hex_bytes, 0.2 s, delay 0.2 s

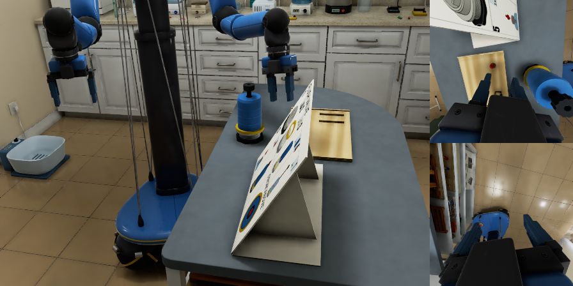R -426 455 1162, 0 100 0, -99 0 -14, 94. L 178 501 1219, 6 97 -25, -83 19 52, 45. Base. Camera 669, -2 47 88, 100 5 0

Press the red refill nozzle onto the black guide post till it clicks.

80080080080080080000081474198C7E281E4F386B800800800
